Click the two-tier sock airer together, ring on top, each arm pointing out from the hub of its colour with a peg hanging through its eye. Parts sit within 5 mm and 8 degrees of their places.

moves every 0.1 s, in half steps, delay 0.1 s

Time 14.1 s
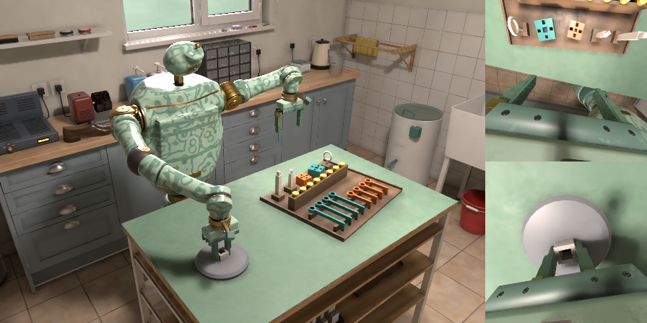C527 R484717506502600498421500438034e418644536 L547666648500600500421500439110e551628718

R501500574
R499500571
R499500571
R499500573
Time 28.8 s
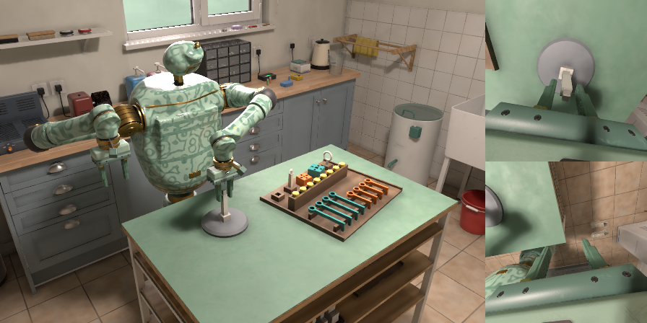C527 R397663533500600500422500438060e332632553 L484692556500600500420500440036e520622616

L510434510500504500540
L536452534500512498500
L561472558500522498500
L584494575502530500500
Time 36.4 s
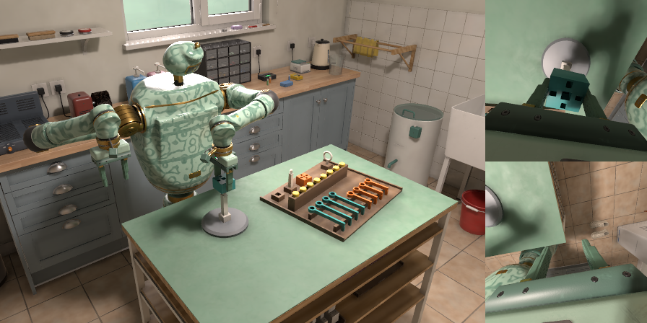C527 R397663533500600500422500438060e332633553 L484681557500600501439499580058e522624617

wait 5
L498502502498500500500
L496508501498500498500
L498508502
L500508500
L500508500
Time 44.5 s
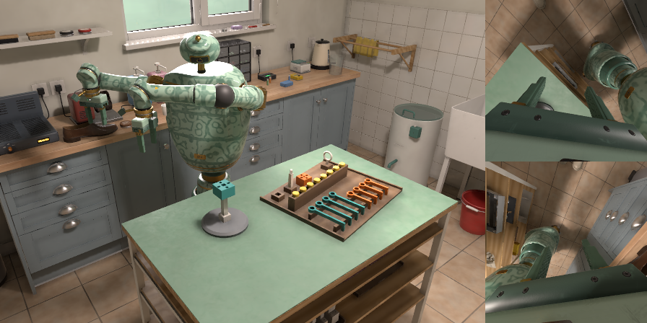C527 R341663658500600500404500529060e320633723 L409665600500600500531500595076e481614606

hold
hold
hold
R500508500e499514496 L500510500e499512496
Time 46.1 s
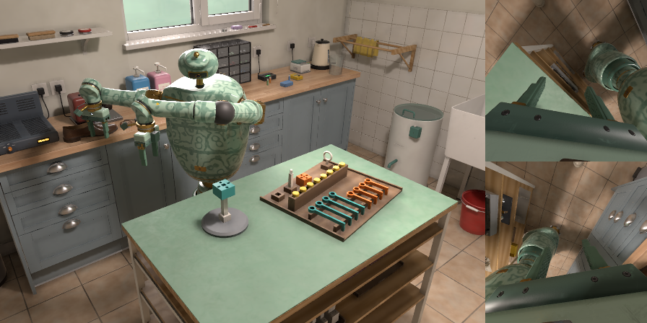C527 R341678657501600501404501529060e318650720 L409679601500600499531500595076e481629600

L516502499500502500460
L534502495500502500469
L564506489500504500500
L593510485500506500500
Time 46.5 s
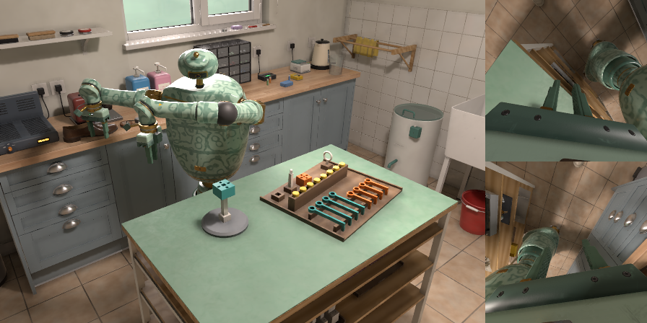C527 R341678657501600501404501529060e318650720 L413680600500600499531501595024e485629599

L614512481500508500500
L625512477500508498500
L630512476502508498500
L628514476502508498500
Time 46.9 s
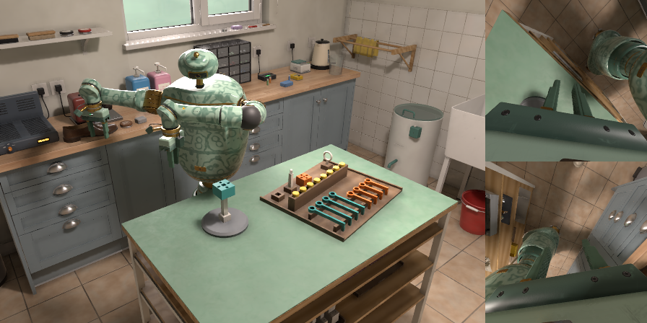C527 R341678657501600501404501529060e318650720 L437683596499600499537501593024e509631593

L629514472500510498500
L627514471500510498500
L627514469500508498500
L627514468500508498500
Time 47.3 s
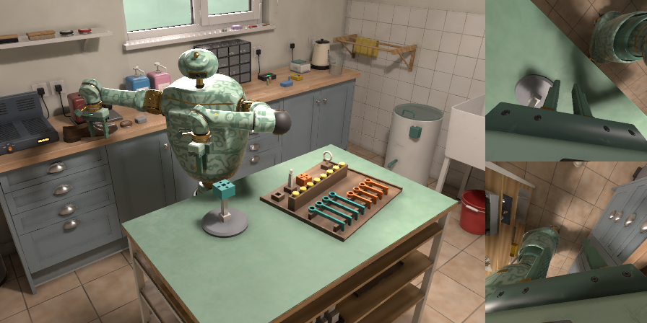C527 R341678657501600501404501529060e318650720 L465686590499600500543501590024e536637596

L628514466500510498500
L628514466500510498500
L626514463500508498500
L625514461500508498500
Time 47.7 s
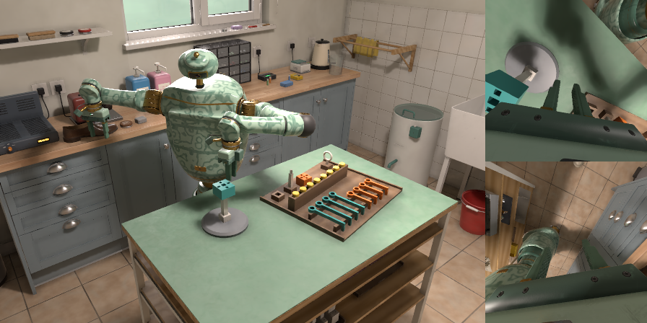C527 R341678657501600501404501529060e318650720 L493689583499600500549501587024e560645608

L625514459498508498500
L625514459498508498500
L626514457500508498500
L626514455500510498500
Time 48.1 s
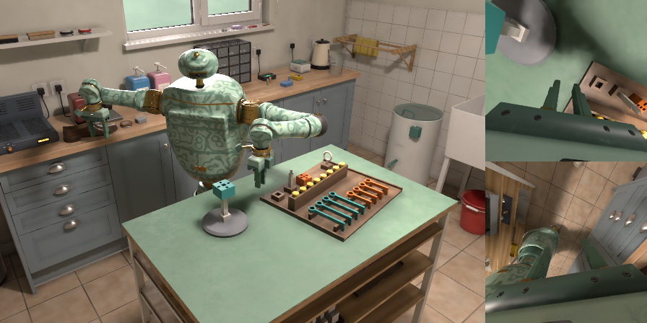C527 R341678657501600501404501529060e318650720 L520692574499600500554500584024e573650621

L622514452498510498500
L623516450498508500500
L623514450498508500500
L621514450498508498500
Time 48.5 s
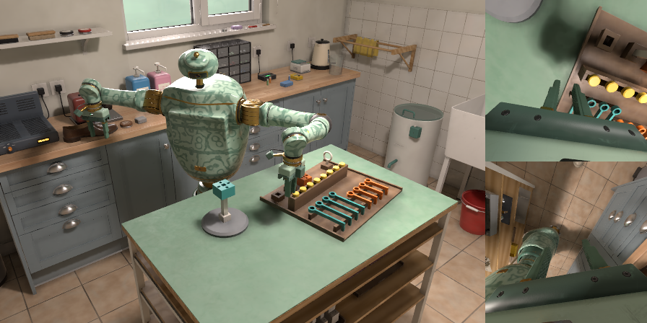C527 R341678657501600501404501529060e318650720 L547696564499600501560500580024e577653628

L622514446498508498500
L618514445498508498500
L609516447498508498500
L596520453498508498500e456496446
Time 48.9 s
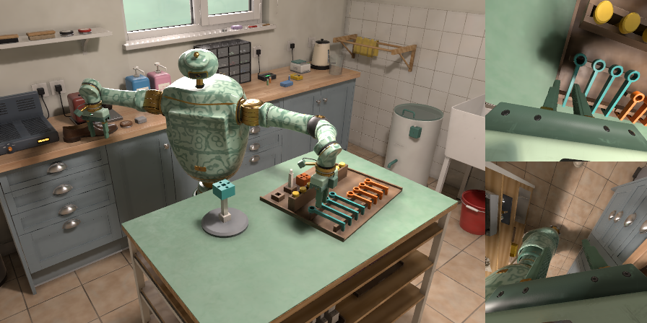C527 R341678657501600501404500529060e318650720 L573699553499600501565500576024e574654623

L568528469
L536532483496502497500
L516528491
L507518495
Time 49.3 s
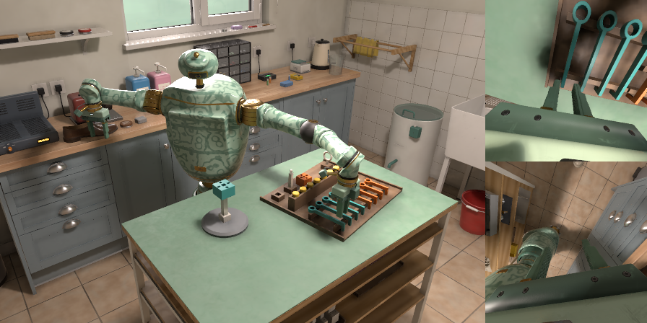C527 R341678657501600501404500529060e318650720 L588705546499600501568500573024e566654613

L502510500
L500506500
hold
hold
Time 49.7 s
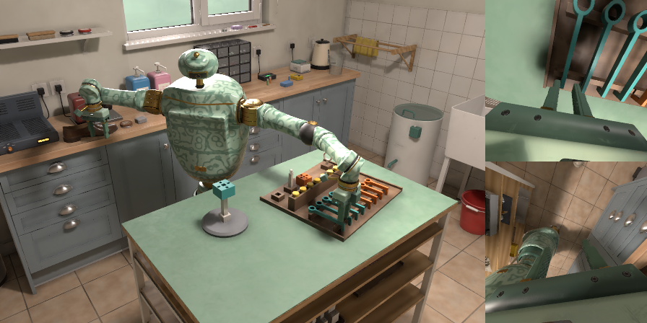C527 R341678657501600501404500529060e318650720 L589708545499600501568500573024e566656613

L500500502
hold
hold
hold
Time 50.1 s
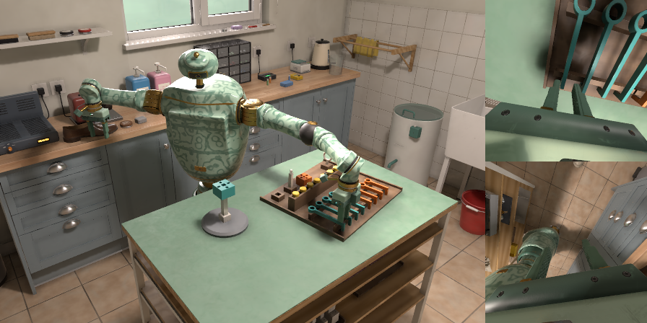C527 R341678657501600501404500529060e318650720 L589708545500600500568500573024e566656613

hold
L499506496500502500500
L496512489500504498500
L498520491
L498522498
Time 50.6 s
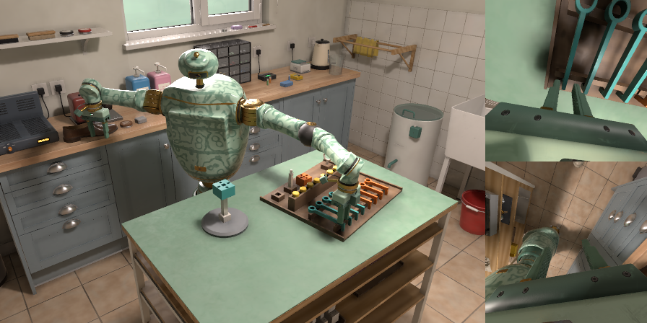C527 R341678657501600501404500529060e318650720 L589710544500600501569500572024e564656611

L502514500
L502506502498500500476
hold
hold
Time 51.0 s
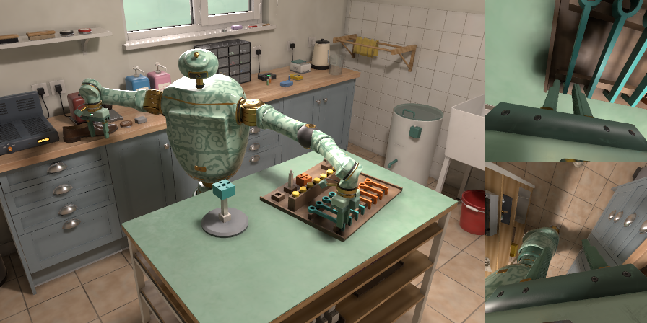C527 R341678657501600501404500529060e318650720 L589713543501600500569499572015e564658611

hold
L500496500
L498484500
L494470499500498500500
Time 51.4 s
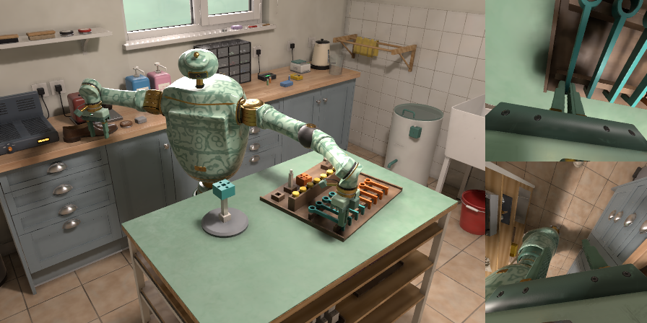C527 R341678657501600501404500529060e318650720 L589713544501600500569500572007e564658612

L472452496500490502500
L442440492502480502500
L415442488502468500500
L393450486500460500500
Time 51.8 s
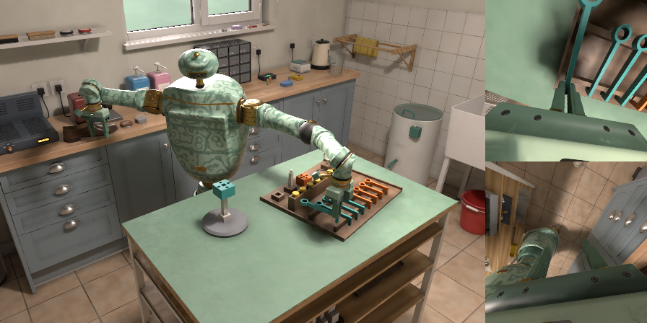C527 R341678657501600501404500529060e318650720 L580702542500600500560500580007e565654612

L382456487500458500500
L381456491502456502500
L380456497502456502500e476470479
L379456501502456500500
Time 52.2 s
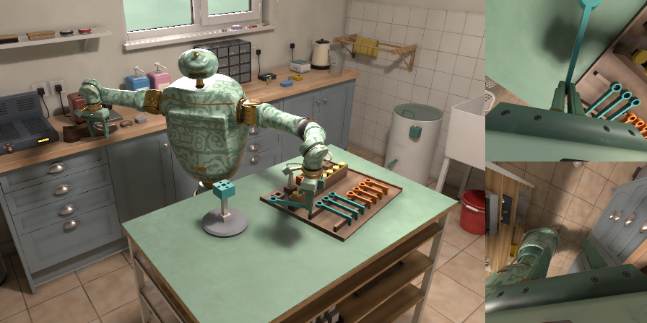C527 R341678657501600501404500529060e318650720 L554692539501600499531500595007e563651610

L380454506502456500500
L381454510502456502500
L380454516502456502500
L381456520500456500500
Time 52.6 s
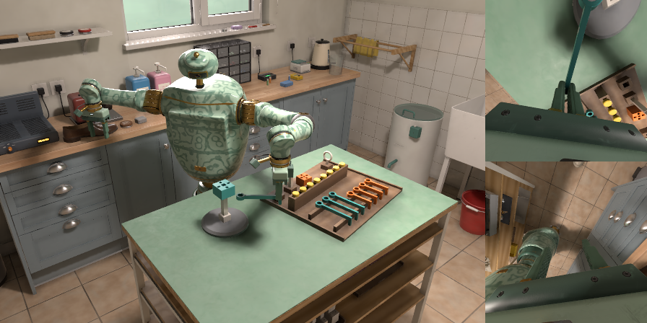C527 R341678657501600501404500529060e318650720 L528682540501600500498500600007e556644606

L384456525500456500500
L384454529502456502500
L385456533502456502500
L390458536500458500500
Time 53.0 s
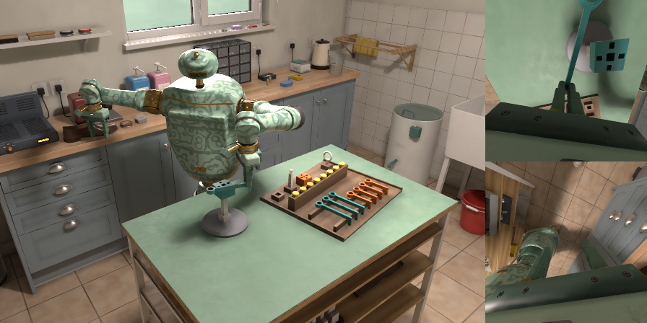C527 R341678657501600501404500529060e318650720 L502673546501600500465500594007e546634602

L402464537500462500500
L418476532500468502500
L449500520502480502500
L476520509502490502500
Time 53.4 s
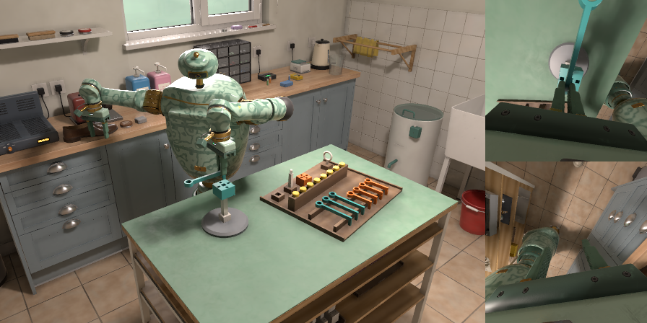C527 R341678657501600501404500529060e318650720 L483667552501600500443501582007e535625600

L491522504
L500516502
L502508502
L502504500
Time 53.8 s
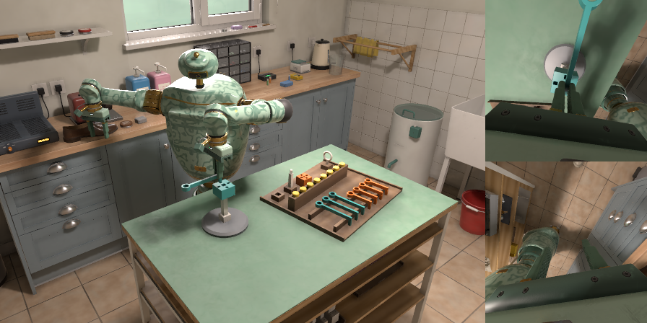C527 R341678657501600501404500529060e318650720 L480671554500600500439500579007e534626599

L500504500
L500502500
hold
hold
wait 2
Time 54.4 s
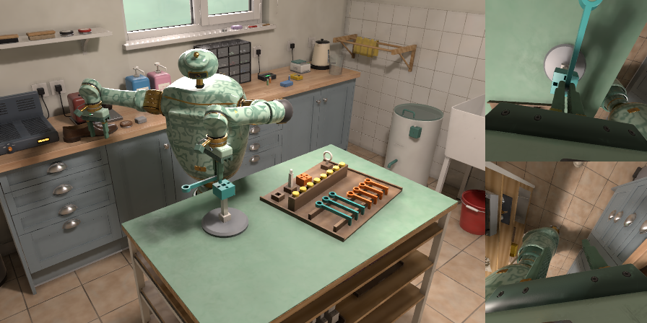C527 R341678657501600501404500529060e318650720 L480672554500600500439500579007e534627599

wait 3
L495500497
L491502492
L493504494
L498506500498500500500
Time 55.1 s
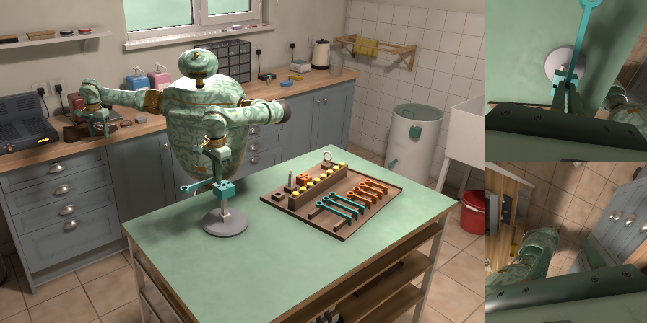C527 R341678657501600501404500529060e318650720 L479672552501600501439500579007e533627598

L500506500
L500506500
L500508502
L502510502
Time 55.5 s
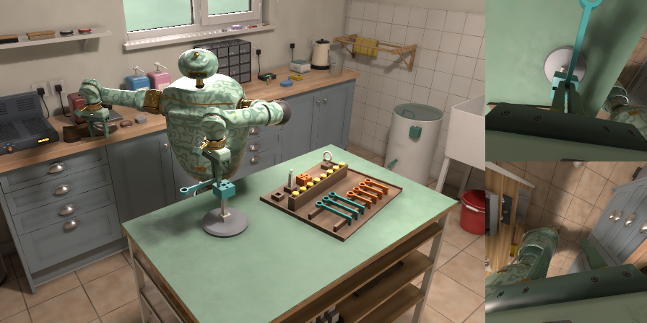C527 R341678657501600501404500529060e318650720 L478674552501600500439501579007e533628598

L502510500
L500510500
L500506500
hold
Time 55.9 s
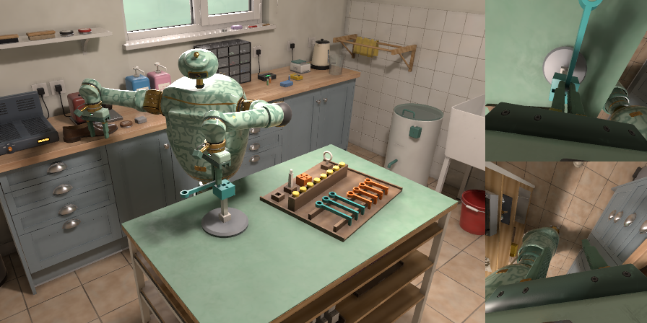C527 R341678657501600501404500529060e318650720 L479676552501600500439501579007e533629598

L502500502
hold
hold
L500508500
